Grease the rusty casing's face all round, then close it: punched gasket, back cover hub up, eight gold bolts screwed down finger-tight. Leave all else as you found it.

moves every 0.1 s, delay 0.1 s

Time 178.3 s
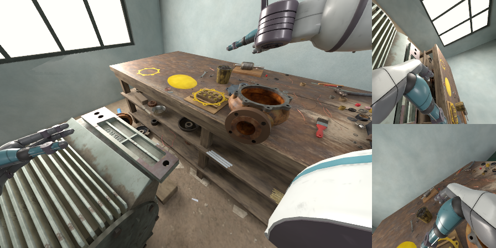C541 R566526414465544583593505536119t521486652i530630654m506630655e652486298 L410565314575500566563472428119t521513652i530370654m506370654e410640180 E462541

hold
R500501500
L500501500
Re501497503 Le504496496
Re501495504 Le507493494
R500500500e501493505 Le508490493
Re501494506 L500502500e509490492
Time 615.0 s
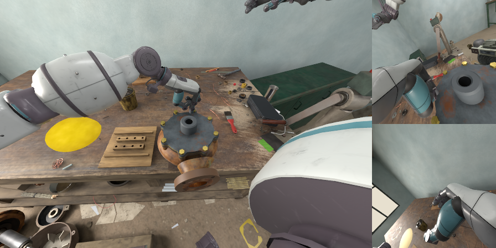C548 R572511419412538471469502595084t521506653i530610655m506610655e621453306 L504588359518598500406517471000t530447600i527445652m508445593e390548277 E462548

L497502517i499497501
L509503514i499495502e510496509
L519501509i500498501e514495512
L516499499
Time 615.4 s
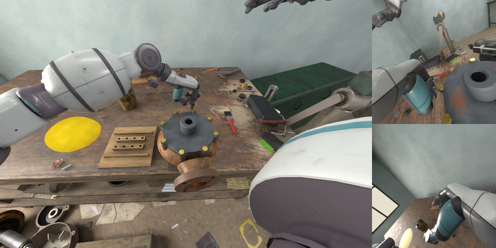C548 R572512419412538471469502595084t521506653i530610655m506610655e621453306 L506589364518598499406517471000t530446600i526440654m508445593e394547280 E462548

L506499489
L501500482
L503500479
L507501479i500503499
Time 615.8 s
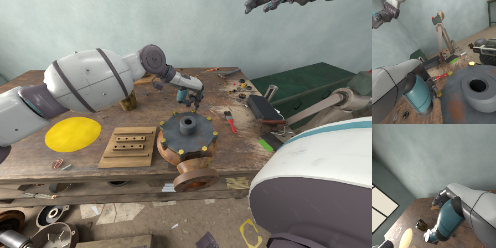C548 R572512419412538471469502595084t521506653i530610655m506610655e621453306 L509589359518598500406517471000t530445600i525434656m508445593e392547279 E462548

L504500484e494496495
L492500488i500504499e489495491
L482499492i500503499e485498487
L484501501e492503493
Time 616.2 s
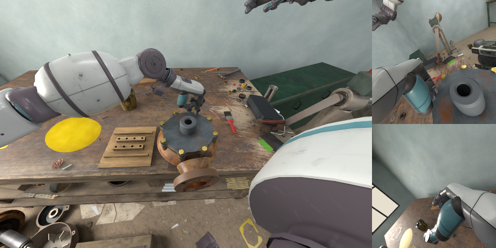C548 R572512419412538471469502595084t521506653i530610655m506610655e621453306 L507589353517599500406516471000t530445600i526439654m508445593e388546276 E462548

L493500511i500501500e503504502
L499501518
L497500521
L494501520
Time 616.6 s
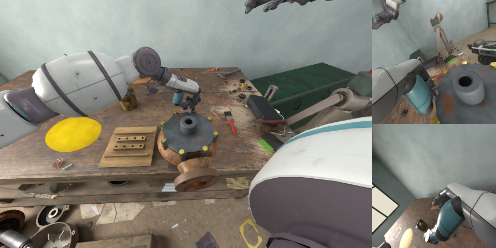C548 R572512419412538471469502595084t521506653i530610655m506610655e621453306 L504589359518598499406517471000t530446600i527446651m508445593e390548277 E462548

L496501517i499493503
L508502513i499493502
L519500508i500499500
L517500499i500501500e507494507
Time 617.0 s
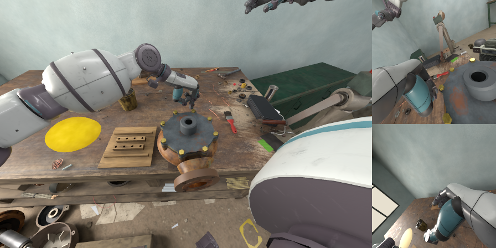C548 R572512419412538471469502595084t521506653i530610655m506610655e621453306 L506589364518598499406517471000t530446600i526440654m508445593e394549280 E462548

L507500490i500499500
L501500482i499500500
L502499479i500501500
L506499479i500502499
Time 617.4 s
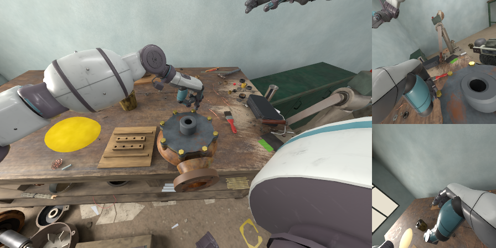C548 R572511419412538471469502595084t521506653i530610655m506610655e621453306 L509589359517598500406517471000t530445600i525434656m508445593e392546279 E462548

L505500483i501505499
L493500488i501504499
L481500493i501504499e486499487
L483500501i500503499
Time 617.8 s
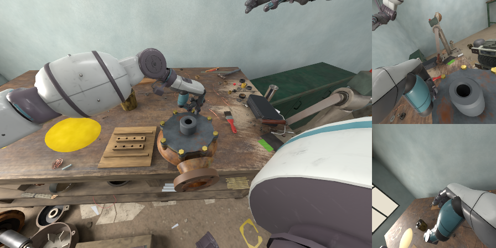C548 R572512419412538471469502595084t521506653i530610655m506610655e621453306 L507589353517598500406516471000t530445600i526439654m508445593e388546276 E462548

L493500510
L499501517
L497500521i500499500
L494500522i499496501
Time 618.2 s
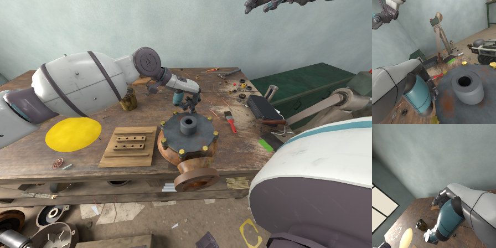C548 R572512419412538471469502595084t521506653i530610655m506610655e621453306 L504589359518598499406517471000t530447600i527445652m508445593e390547277 E462548

L497502518
L509502513
L519500508i500497501e514496512
L516499499i500498501e507493507
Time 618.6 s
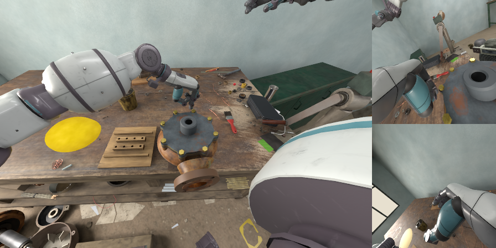C548 R572512419412538471469502595084t521506653i530610655m506610655e621453306 L506589364518598499406517471000t530447600i526441653m508445593e394548280 E462548

L506500490e497495498
L501500482
L503499479i500501500
L507500479
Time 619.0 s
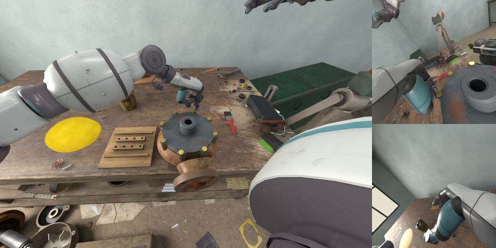C548 R572512419412538471469502595084t521506653i530610655m506610655e621453306 L509589359518598500406517471000t530445600i525434655m508445593e392547279 E462548

L505501483
L492500488i500505498
L481500492i500502499e485499487
L483500502i500501500
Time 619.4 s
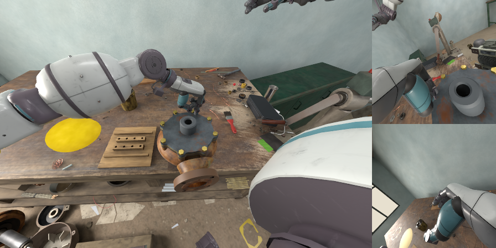C548 R572512419412538471469502595084t521506653i530610655m506610655e621454306 L507589353517598500406516471000t530446600i526441653m508445593e388546276 E462548

L493500511i500499501
L499500518
L497500521
L495500520
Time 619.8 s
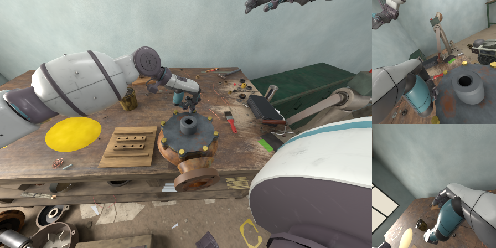C548 R572511419412538471469502595084t521506653i530610655m506610655e621453306 L504589359518598499406517471000t530447600i527445652m508445593e390547277 E462548

L496502517i499495502
L508502513i499494502
L519501510i499499500e515496513
L518500505i500501500
